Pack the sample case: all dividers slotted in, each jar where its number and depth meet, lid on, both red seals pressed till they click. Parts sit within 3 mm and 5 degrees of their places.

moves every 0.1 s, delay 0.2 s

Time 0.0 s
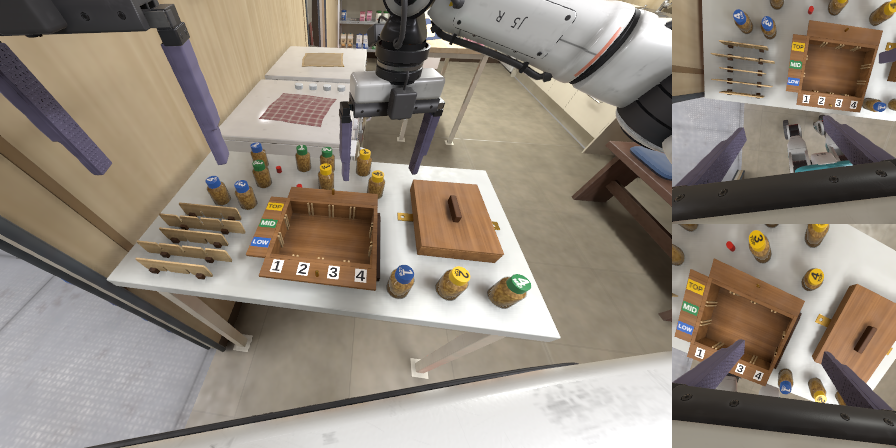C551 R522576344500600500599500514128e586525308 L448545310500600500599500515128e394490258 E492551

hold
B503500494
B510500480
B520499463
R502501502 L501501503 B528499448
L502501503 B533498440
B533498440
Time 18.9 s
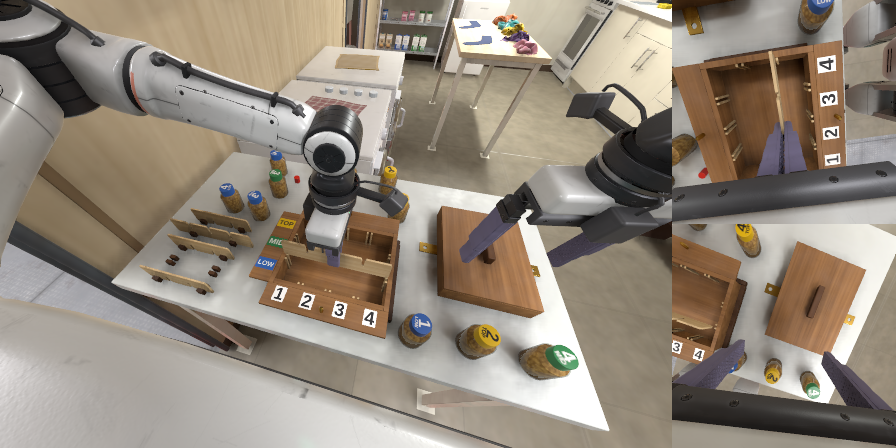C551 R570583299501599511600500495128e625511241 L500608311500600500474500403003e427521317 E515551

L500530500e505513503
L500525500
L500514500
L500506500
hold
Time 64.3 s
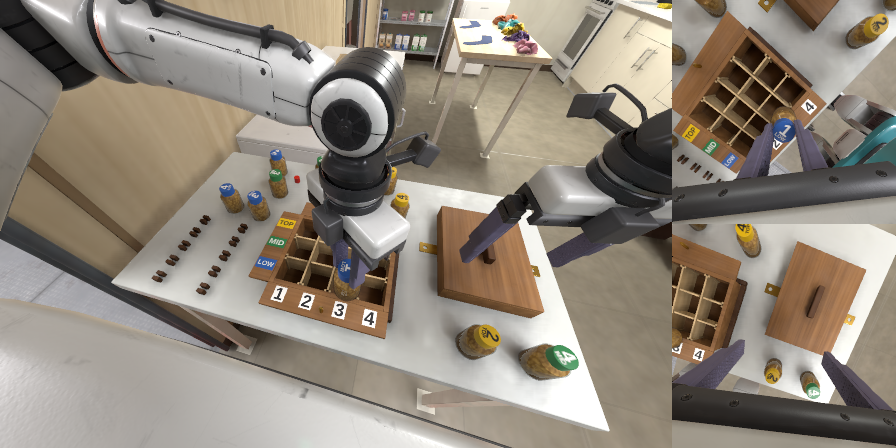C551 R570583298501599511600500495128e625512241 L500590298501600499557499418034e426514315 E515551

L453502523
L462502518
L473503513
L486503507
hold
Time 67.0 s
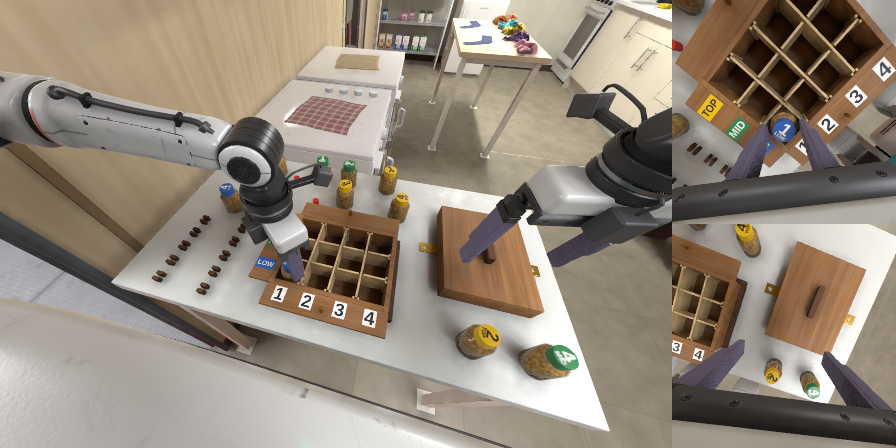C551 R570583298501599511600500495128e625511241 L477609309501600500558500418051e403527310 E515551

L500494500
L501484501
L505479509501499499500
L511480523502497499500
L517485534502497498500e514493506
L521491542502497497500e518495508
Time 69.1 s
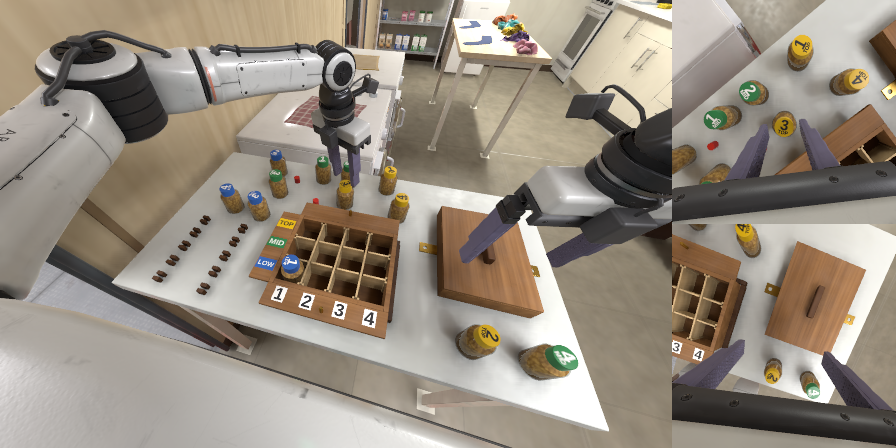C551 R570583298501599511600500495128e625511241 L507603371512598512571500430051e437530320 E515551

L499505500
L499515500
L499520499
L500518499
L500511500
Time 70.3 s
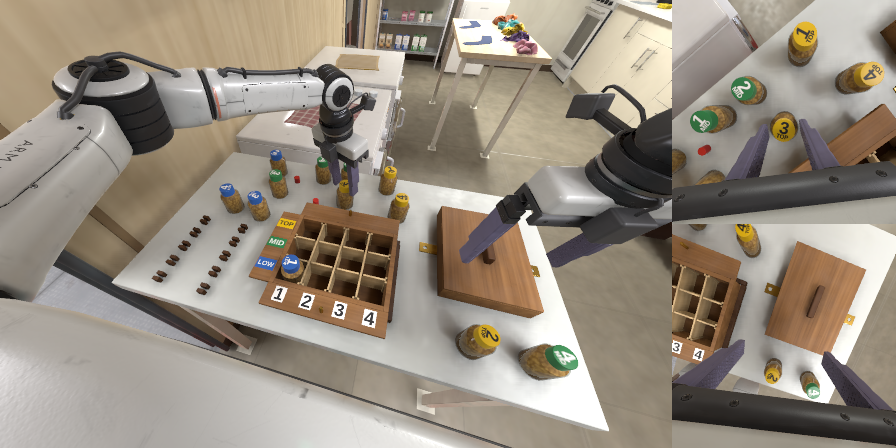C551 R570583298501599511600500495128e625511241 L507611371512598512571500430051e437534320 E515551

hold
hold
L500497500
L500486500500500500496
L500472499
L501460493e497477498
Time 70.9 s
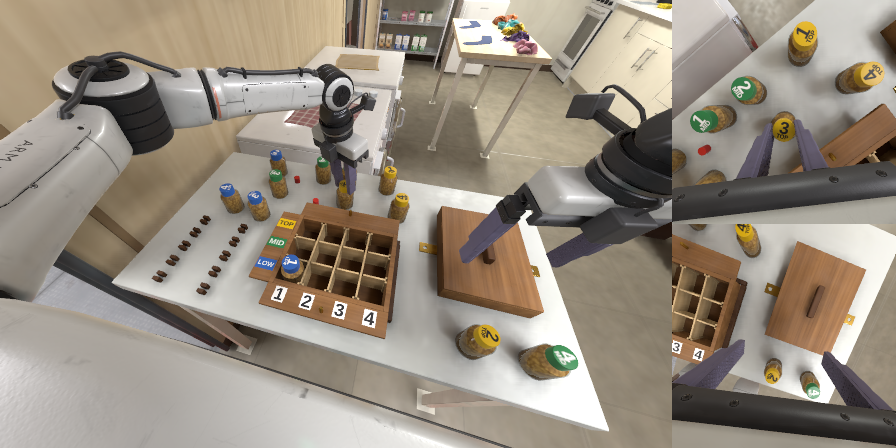C551 R570583298501599511600500495128e625511241 L507610370512598512571500430034e437534320 E515551

L502455485
L504460471
L505470458
L506480450
L507489447e491487496
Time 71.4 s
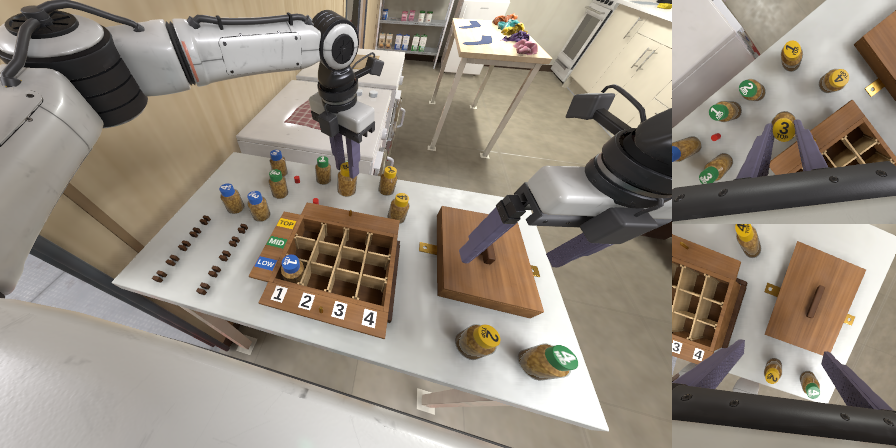C551 R570583298501599511600500495128e625511241 L508591364512598513571500430034e434523319 E515551

L507498445e493488496
L506506448
L505513461
L504517476
L502512489
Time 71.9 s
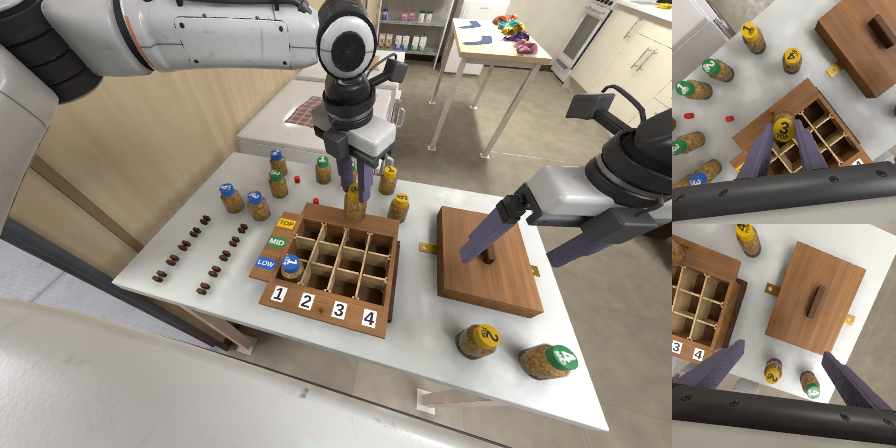C551 R570583298501599511600500495128e625511241 L512587334512598513571501430034e429517317 E515551

hold
L500500500
L500500500
L500501500
L500506500
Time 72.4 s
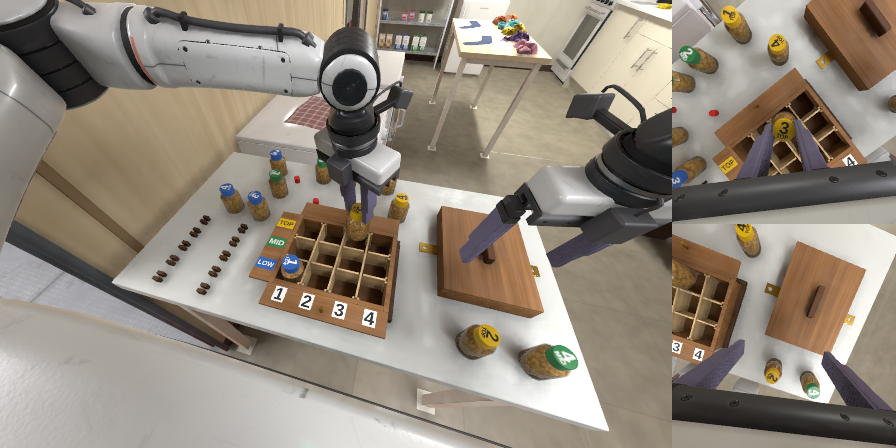C551 R570583298501599511600500495128e625511241 L512591330512598512571500430034e429518317 E515551

L500512500
L500515500
L500515500
L500517500
L500520500
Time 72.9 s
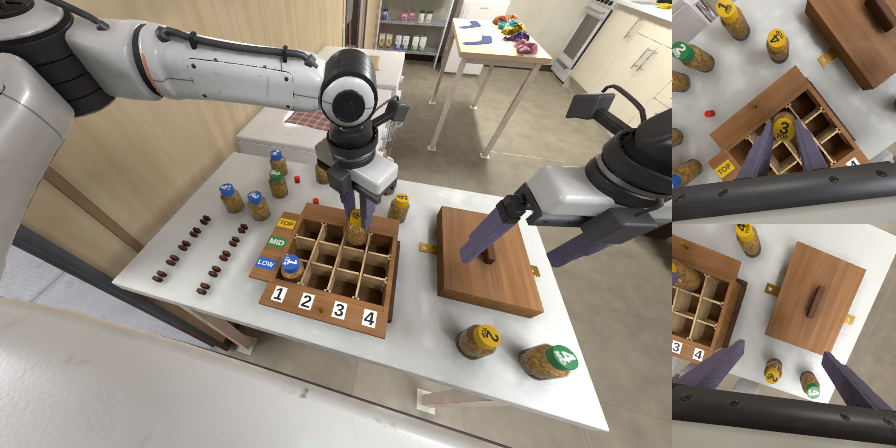C551 R570583298501599511600500495128e625511241 L512596329512598512571500430034e429521318 E515551

L500521500
L500520500e502506501
L500516500
L500510500
L500505500
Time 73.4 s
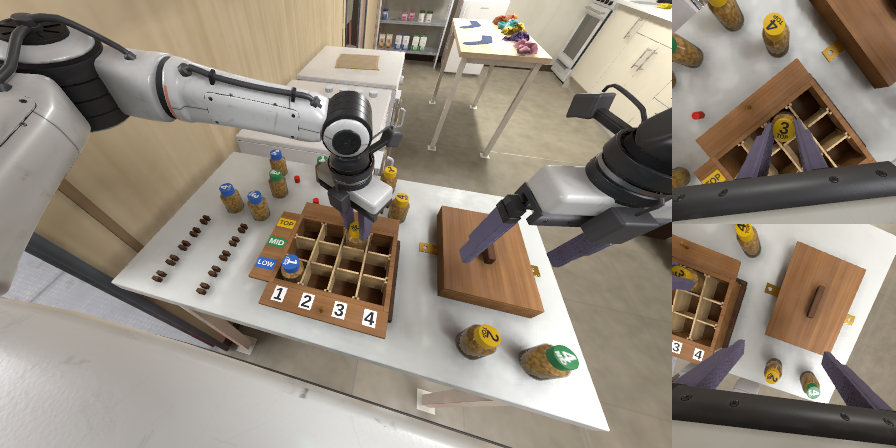C551 R570583298501599511600500495128e625511241 L512607330512598512571500430034e430525319 E515551

hold
hold
L500501500500500500517
hold
hold
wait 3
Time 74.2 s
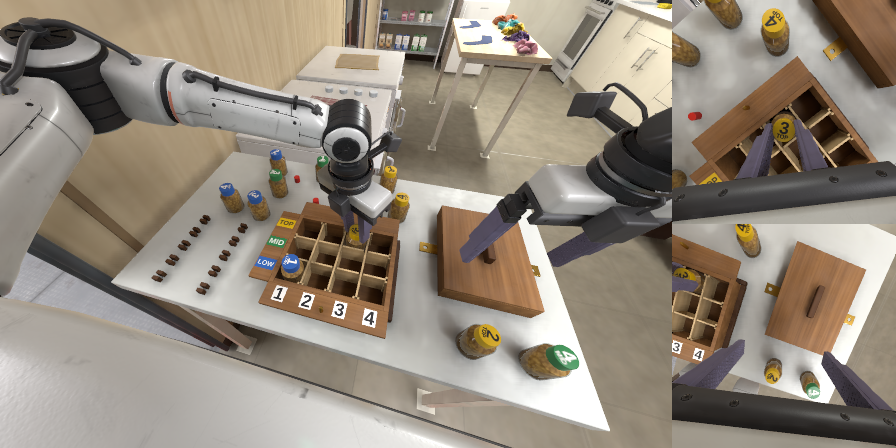C551 R570583298501599511600500495128e625511241 L512608330512598512571500430035e431526319 E515551

L500498500
L499488500
L495479502
L483478508499500501500
L471482514498500502500
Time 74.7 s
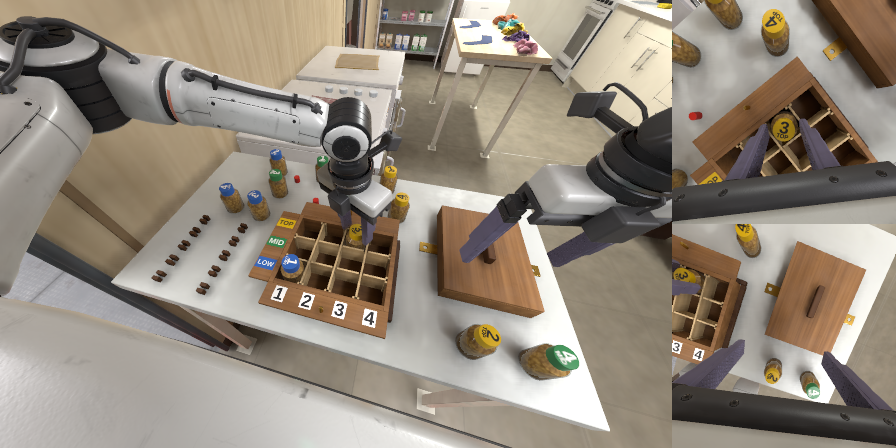C551 R570583298501599511600500495128e625511241 L512605330512598513571500430051e429524318 E515551

L460490519497500503500
L454496521497500503500e468499491
L452500522497500502500e467500489
L452501523498500503500
L452502523498500503500
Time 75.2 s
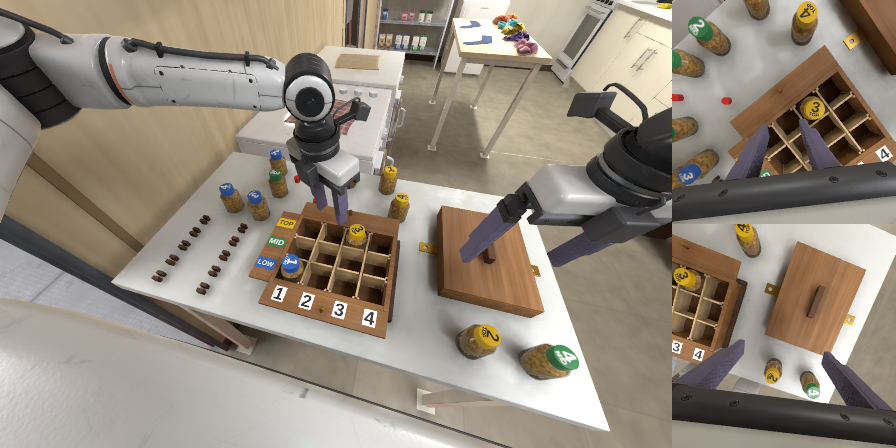C551 R570583298501599511600500495128e625511241 L495599337509599509571500429051e416523315 E515551

L452501522497500503500
L452502522497500503500
L452502522498500503500e481502489
L453503522498500503500e484501490
L455504521498500503500e489502493
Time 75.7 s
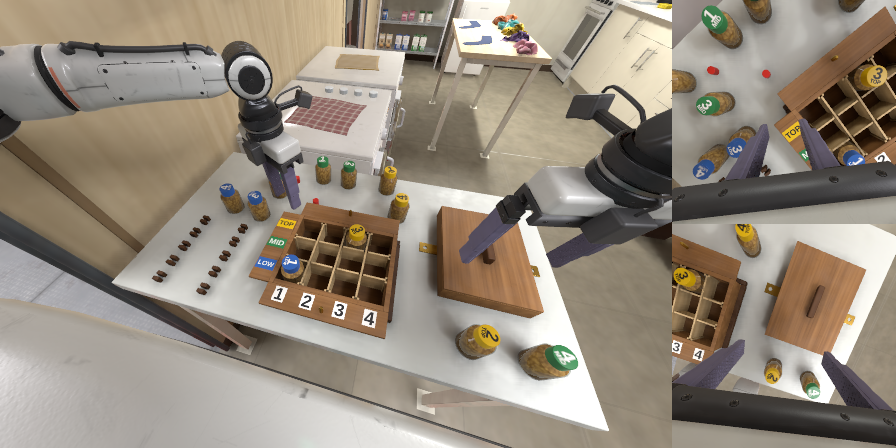C551 R570583298501599511600500495128e625512241 L469600349505600504571499429051e402526309 E515551

L464507517498500503500
L475507512
L487505506
hold
hold
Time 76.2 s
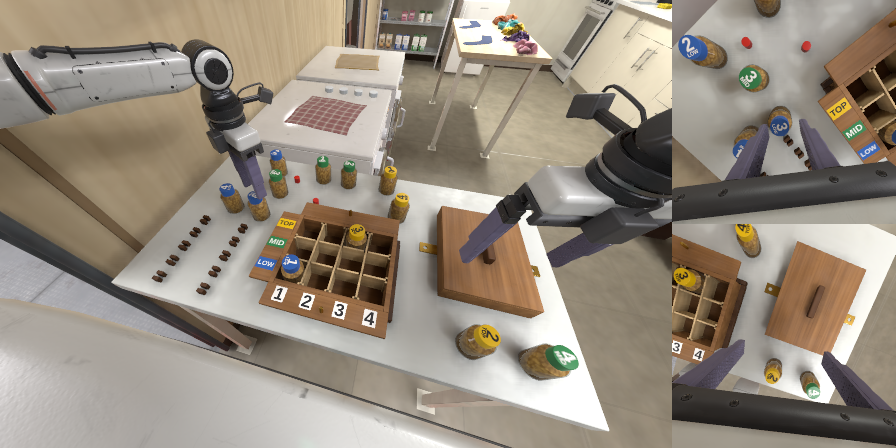C551 R570583298501599511600500495128e625511241 L448603359501600500570499429051e396528305 E515551

hold
hold
L500510500500499501500
L500519499
L500519500
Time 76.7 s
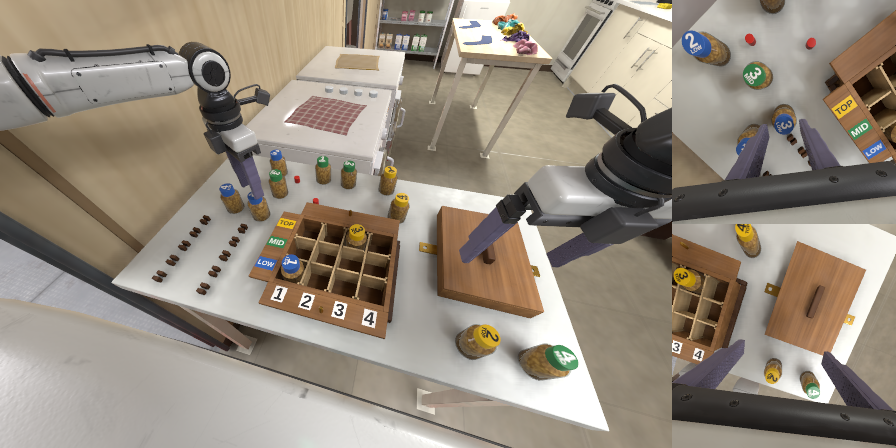C551 R570583298501599511600500495128e625511241 L447603360500600500571500429051e396528305 E515551

L499514500
L500508500
hold
hold
hold
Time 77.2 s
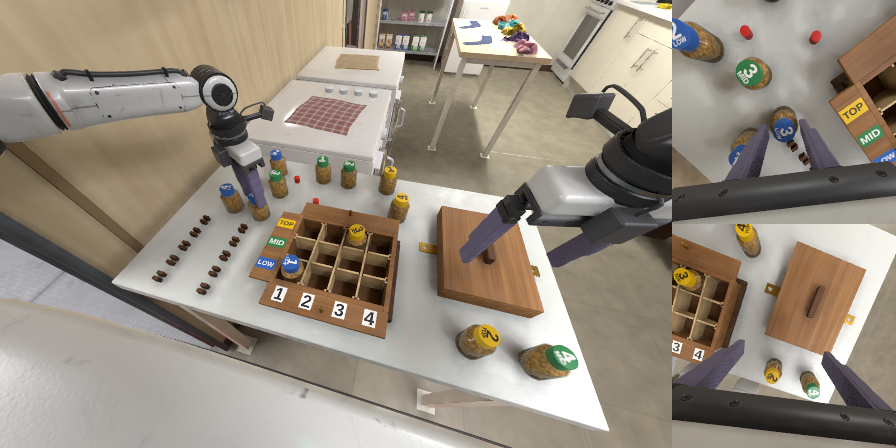C551 R570583298501599511600500495128e625511241 L447611359500600500571500430051e396531306 E515551

L500499500500500500480
hold
L500500500
hold
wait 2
L500493499
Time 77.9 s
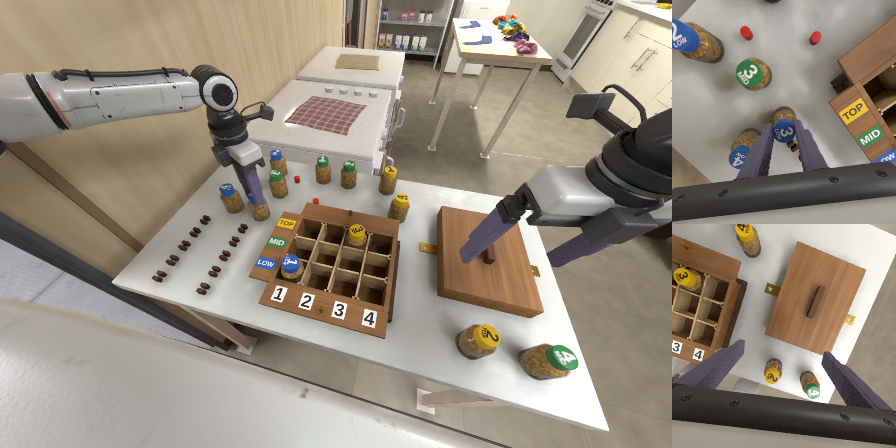C551 R570583298501599511600500495128e625511241 L447611360500600500571500430034e396531306 E515551

L501481499500500500496
L506467495e500485498
L513459487
L521461478
L529471470
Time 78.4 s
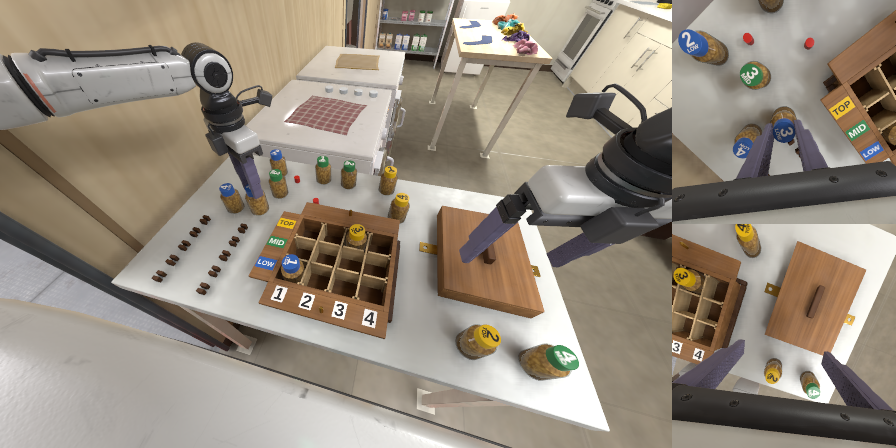C551 R570583298501599511600500495128e625511241 L450598357500600500571500430034e396526305 E515551

L535483465
L537492463
L538497462e515491508
L538500462e518490509
L538500462
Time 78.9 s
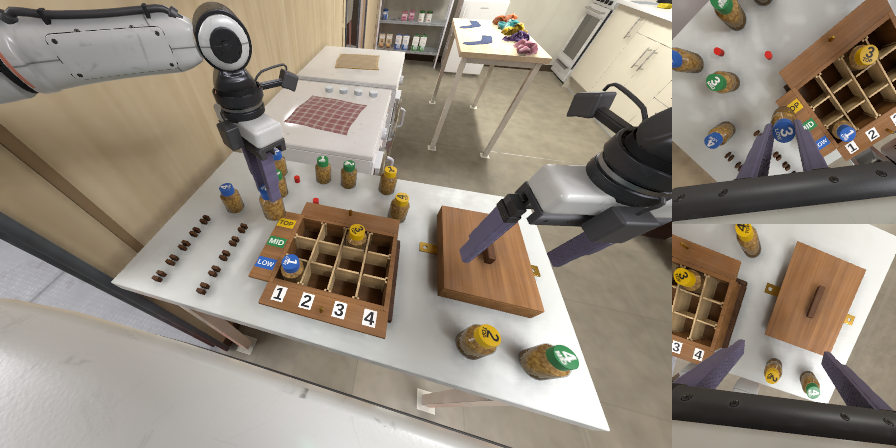C551 R570583298501599511600500495128e625511241 L468590338499600501571501430034e400521307 E515551

L538501462
L538500461
L538500461e532491511
L538501462e536491510
L538502463e539492509
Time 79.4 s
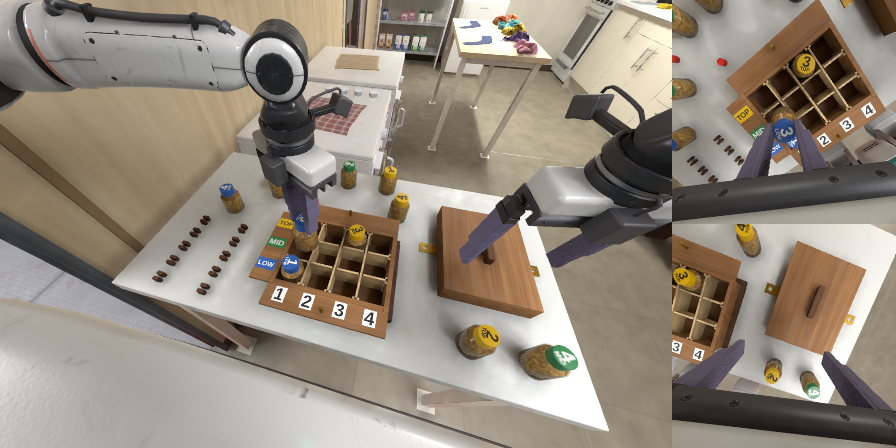C551 R570583298501599511600500495128e625511241 L489590317499600501571501430034e415517313 E515551

L533502467
L525503474
L516503484
L506501494
L501500499
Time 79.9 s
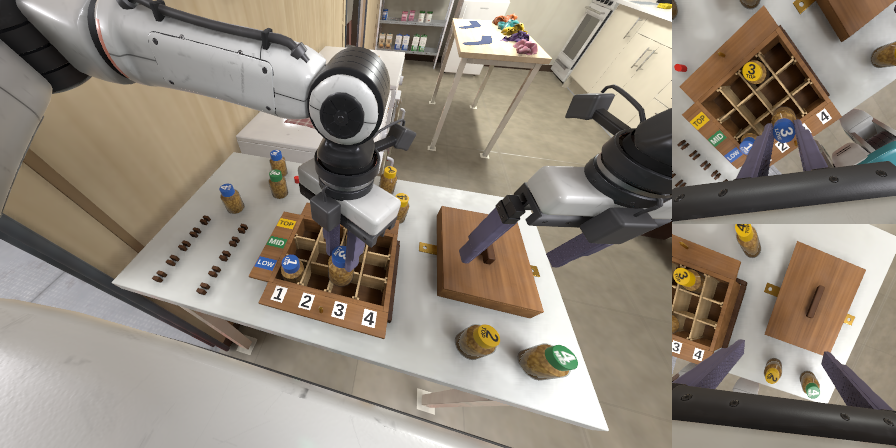C551 R570583298501599511600500495128e625511241 L504592302499600501571501430034e430514316 E515551

hold
hold
L500505500
L500510500500501500500
L500514500
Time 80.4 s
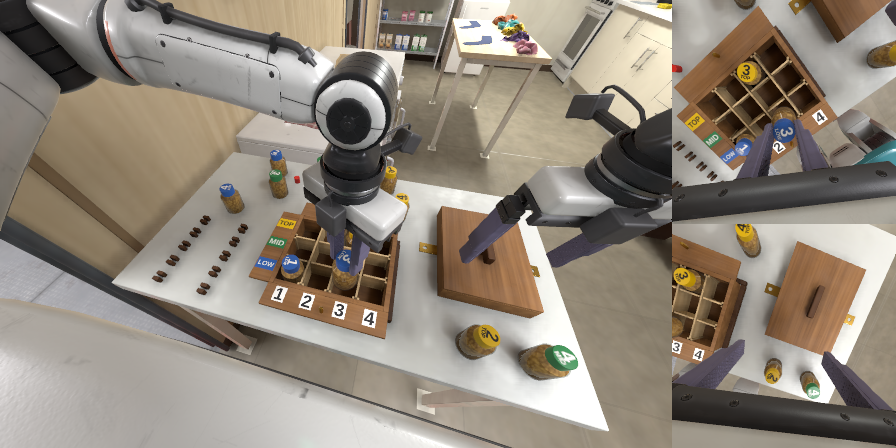C551 R570583298501599511600500495128e625511241 L505592302500600500571500430034e432515317 E515551

L500515501
L500517500
L500520500
L500521500e503507502
L500520500
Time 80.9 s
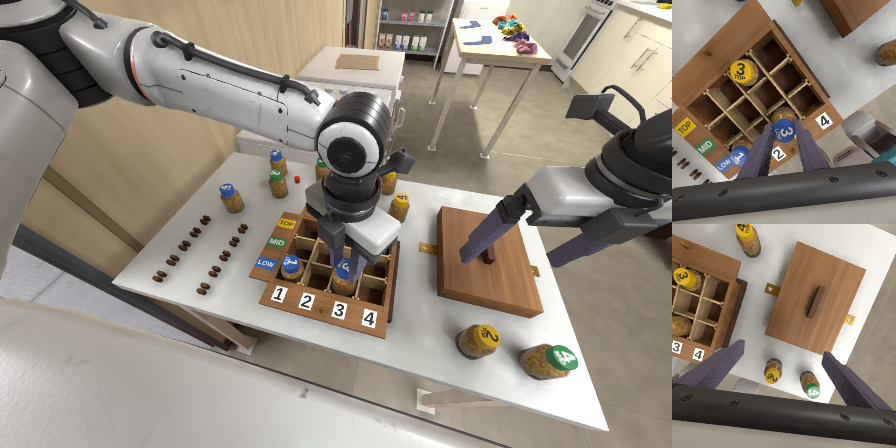C551 R570583298501599511600500495128e625511241 L505602302500600500571500429034e433519318 E515551

L501515500
L500510500
L500505500
hold
hold
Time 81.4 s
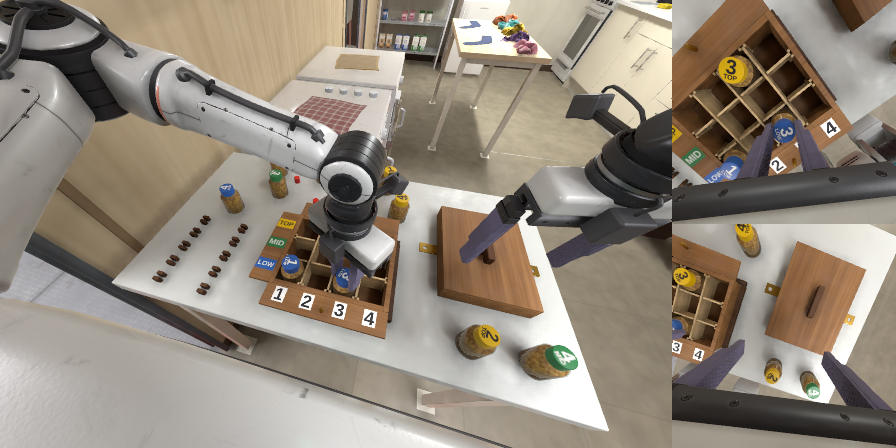C551 R570583298501599511600500495128e625511241 L505609302500600500571500429034e434522319 E515551

L500501500500500500517
hold
hold
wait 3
L500493501
L500481503501499499500
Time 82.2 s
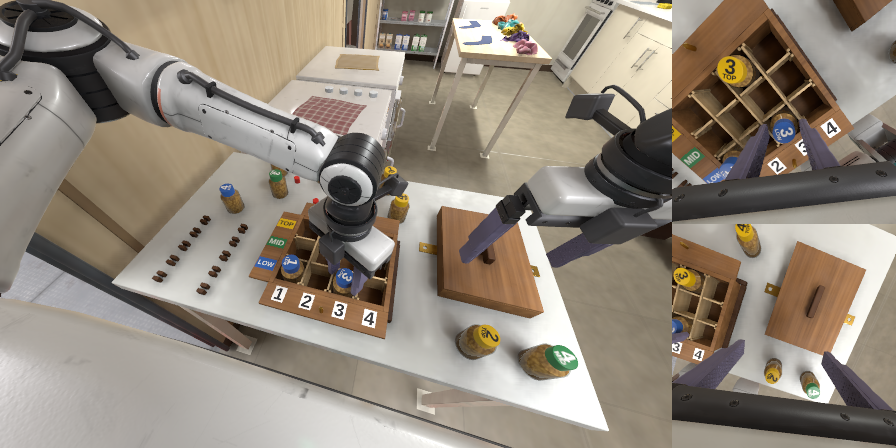C551 R570583298501599511600500495128e625511241 L505609302500600500571500429051e434523319 E515551

L501474514502497498500
L502476531504496497500
L503482546505495496500
L504489554506494496500e490497498
L504494557506494496500e494500499
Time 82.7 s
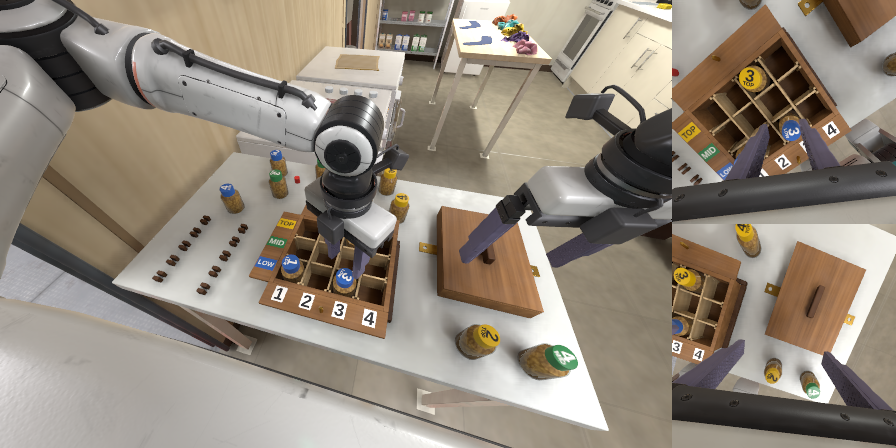C551 R570583299501599511600500495128e625512241 L505600309503600504573501432051e431519318 E515551

L504498557507494496500e497503500
L503500557507494496500e499505501
L504500558507494495500e502507502
L504501558507494495500e503507502
L504502558507494496500e506507502
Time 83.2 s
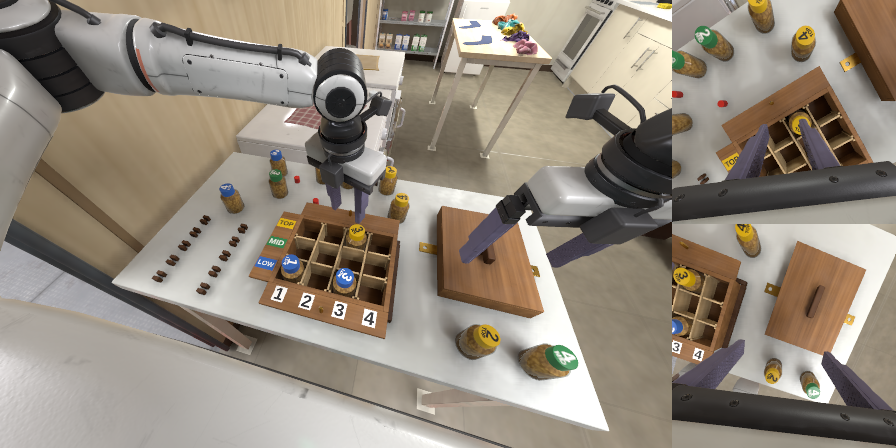C551 R570583298501599511600500495128e625511241 L507597339509598515580502440051e428520317 E515551

L504501558507494496500e510508503
L504502557507494495500e513510504
L504504557507494495500e515513504
L504507557507494496500e519514503
L504509549507495496500e519513503
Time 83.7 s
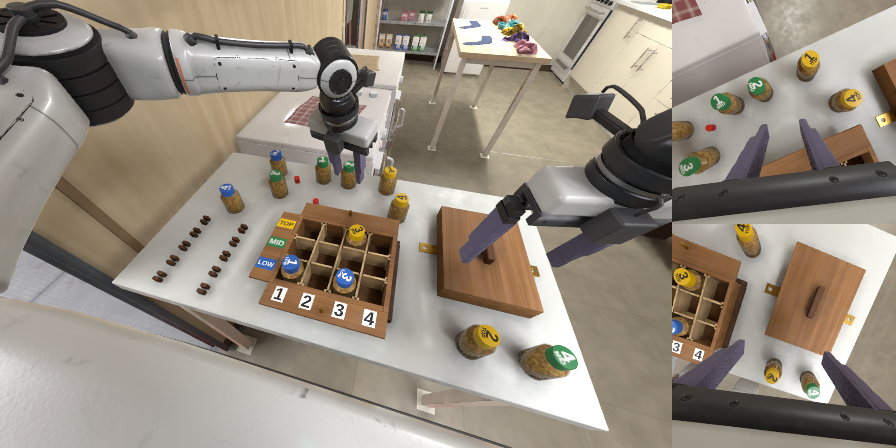C551 R570583298501599511600500495128e625511241 L509598373515595529587501451051e434526319 E515551

L503511536506496497500
L502510521504498498500
L502505508
hold
L501500500
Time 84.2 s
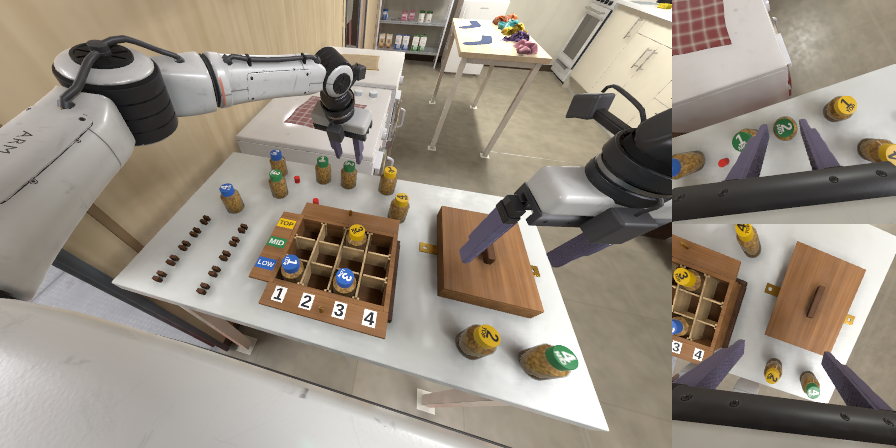C551 R570583298501599511600500495128e625511241 L510602393517591537590500457051e441531320 E515551

hold
hold
L501510500500499499500
L501519500
L500520500
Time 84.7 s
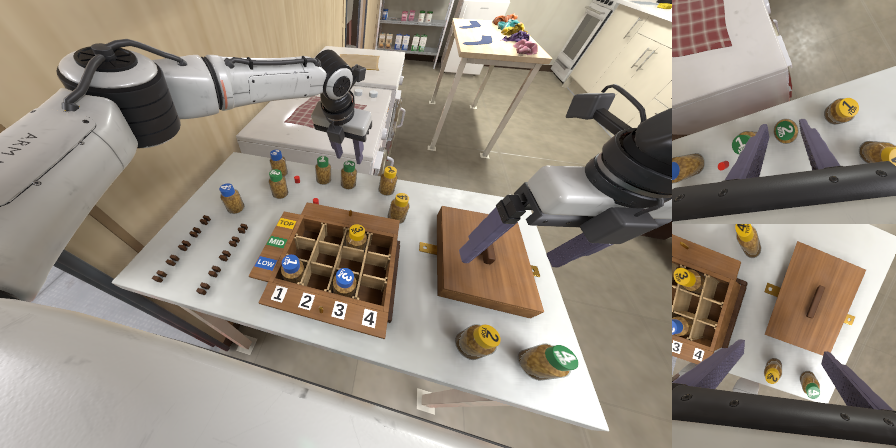C551 R570583298501599511600500495128e625511241 L510604393518591538591500458051e441532320 E515551

L500515501
L500508500
hold
hold
hold
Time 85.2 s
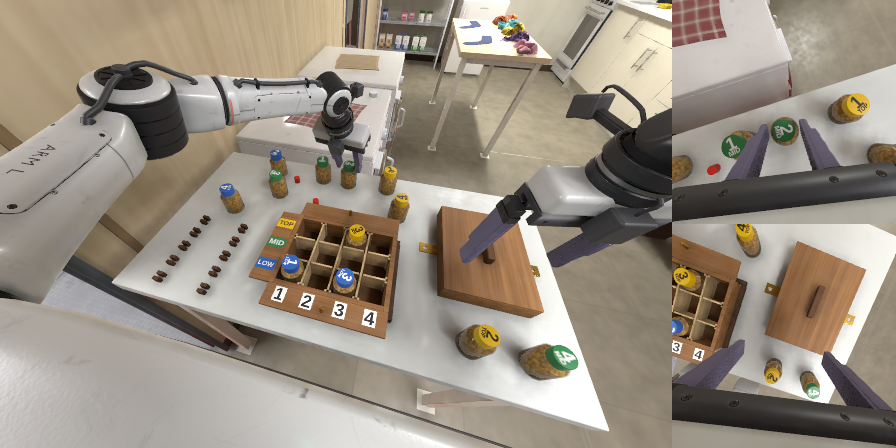C551 R570583298501599511600500495128e625511241 L511610393518591538591500458051e441536320 E515551

L500500500500500500480
hold
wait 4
L500493500
L500482499500499500496
L498471492500498500500e492481499
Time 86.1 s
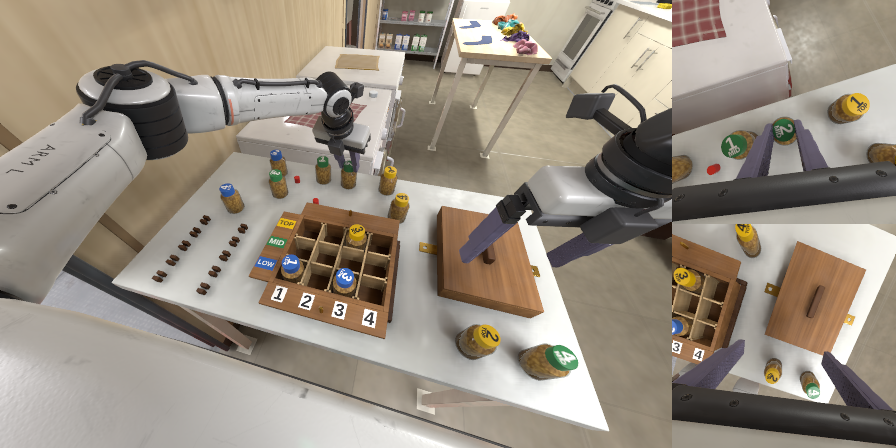C551 R570583298501599511600500495128e625511241 L510610393518591538591500458034e441535320 E515551

L496464479500498500500e481474497
L493465468500497500500e476473496
L491471461500497500500e473476494
L490478456499497500500e474480493
L489483453499497500500e475483492
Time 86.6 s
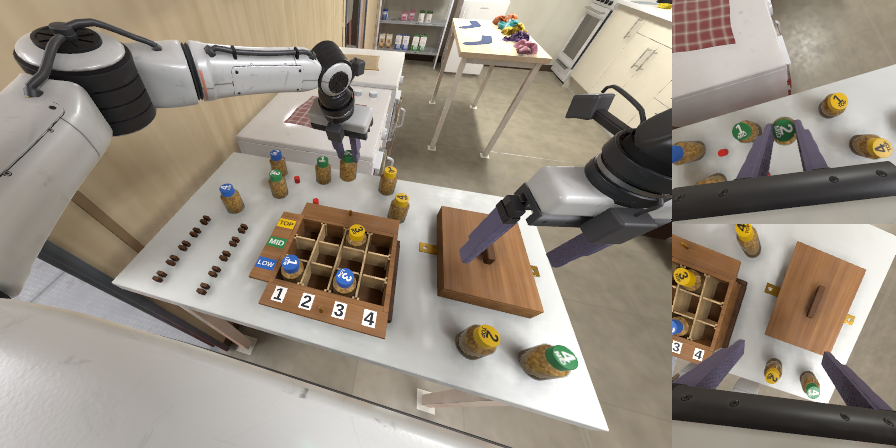C551 R570583298501599511600500495128e625512241 L508594383517590540592500462034e431523318 E515551

L489487451499497500500e478485492
L489491451499497501500e481487492
L490493451499497501500e485489493
L490496450499497500500e486491493
L489497450499497500500e489493494
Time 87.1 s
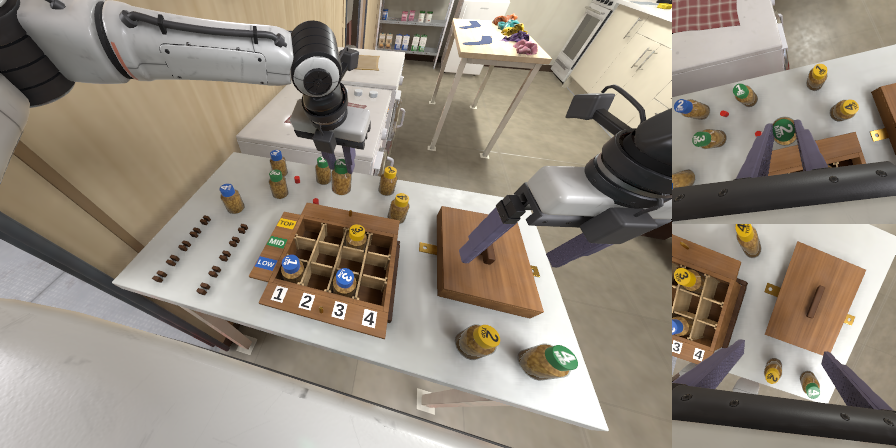C551 R570583298501599511600500495128e625512241 L503587360515590540594500466034e421516315 E515551

L489500449499497500500e492494495
L490503450500497500500e496493496
L490507451500497501500e500493498
L491510459499497501500
L494513472
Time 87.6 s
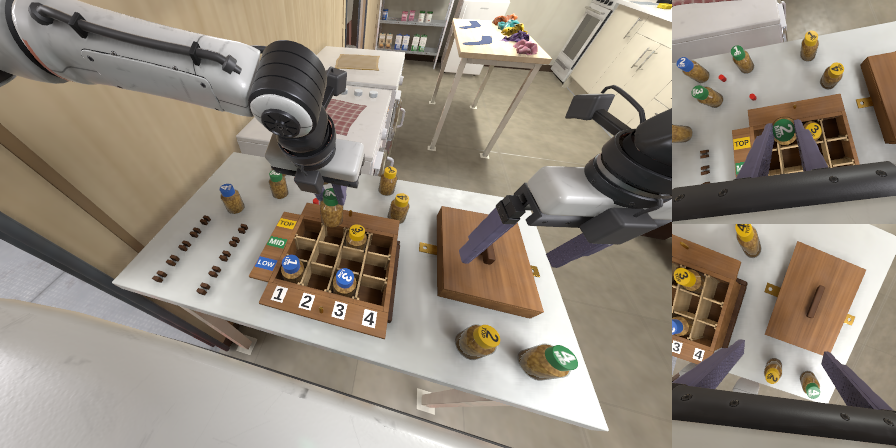C551 R570583298501599511600500495128e625512241 L498586333513590541596499472034e415512312 E515551

L497512485499499500500
L499507494
hold
hold
hold
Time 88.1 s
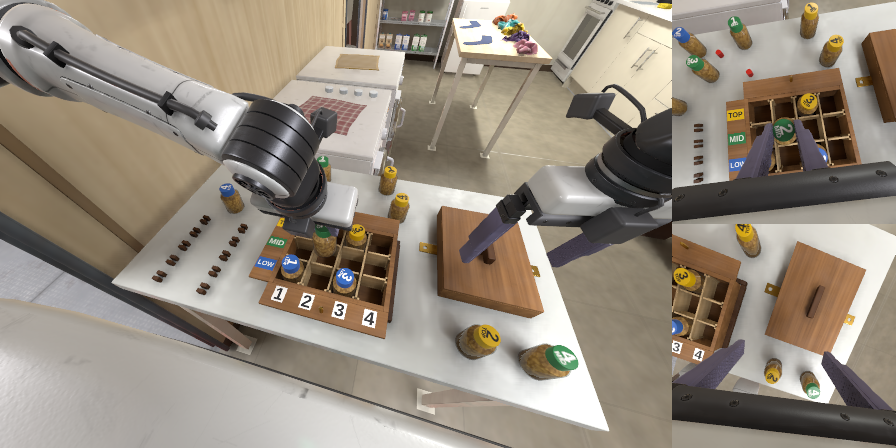C551 R570583298501599511600500495128e625511241 L495591320511591541597500475034e417512312 E515551

L500504500
L500510500499501500500
L500514500
L500515500
L500517500
L500520500
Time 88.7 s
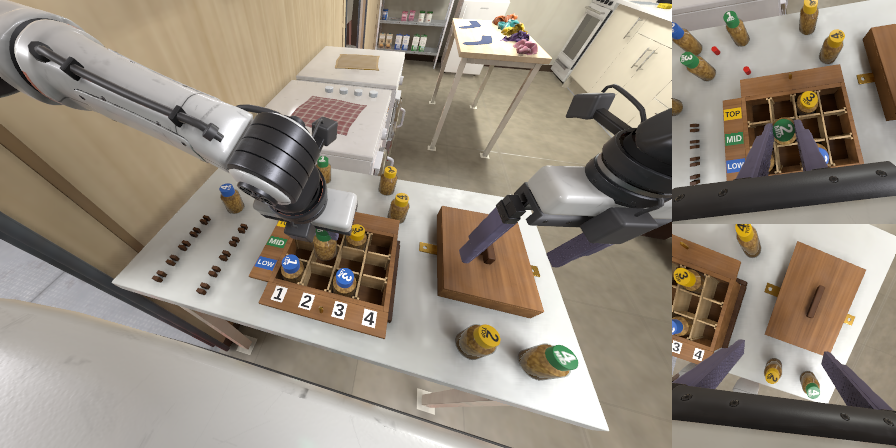C551 R570583298501599511600500495128e625511241 L495596320511591540597500474034e418516314 E515551

L500521500e506509504
L500520499
L500515500
L500511500
hold
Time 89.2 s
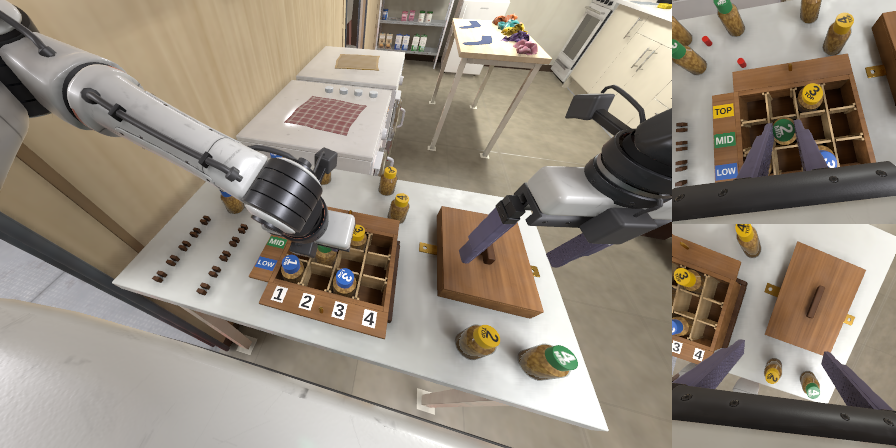C551 R570583298501599511600500495128e625512241 L495606320511591540597500474034e420520315 E515551

hold
hold
L500500500500500500517
hold
hold
hold
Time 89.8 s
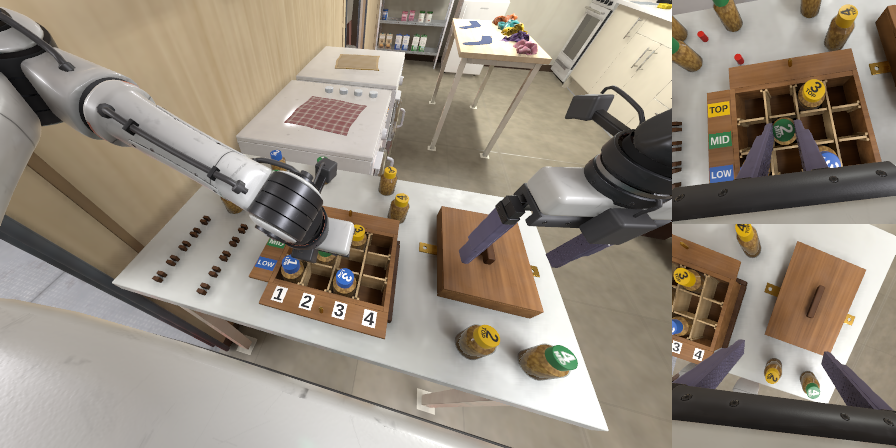C551 R570583298501599511600500495128e625512241 L495609320511591540597500474035e420522316 E515551

hold
hold
L500494500
L501483501
L506476509501502500500
L514476521502504499500
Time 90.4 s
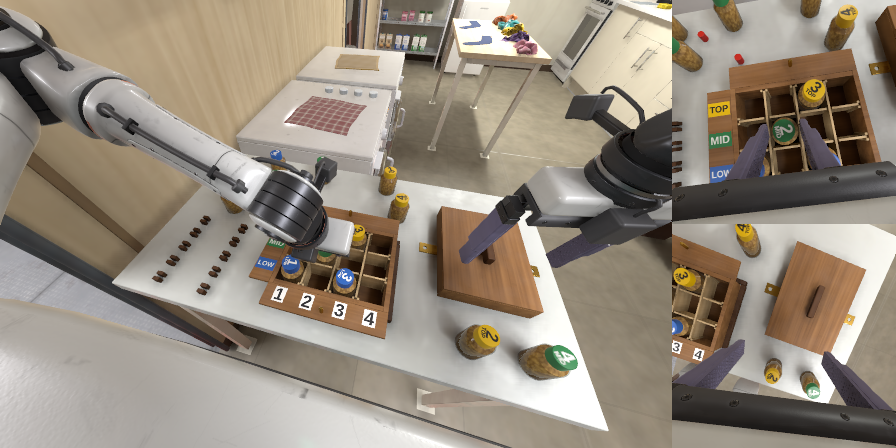C551 R570584298501599511600500495128e625512241 L495608320511591540597500474051e420522316 E515551

L521481531503505499500e505491499
L526488538503506499500e512494501
L529493542503506499500
L530497543503506498500
L530499544503506498500
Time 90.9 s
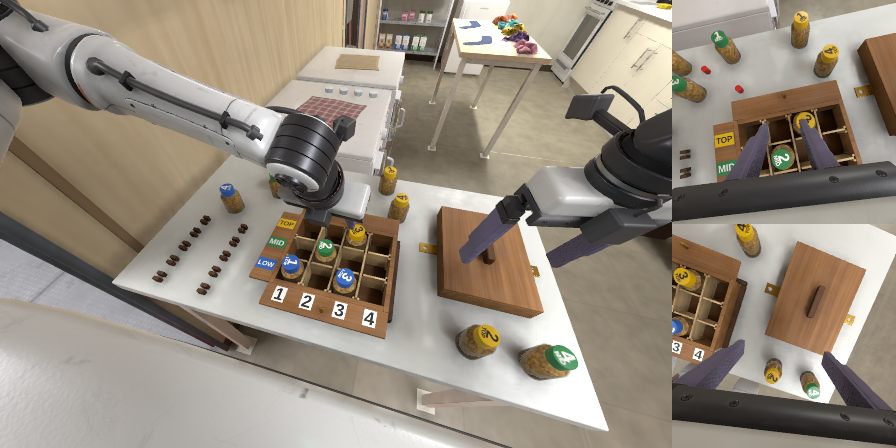C551 R570583298501599511600500495128e625511241 L503597333515589542594500467051e422516315 E515551

L529500544504507498500e519507505
L530501543504507498500e521507505
L530501543504506498500e523510505
L530502543503506498500e524511504
L529504543503506498500
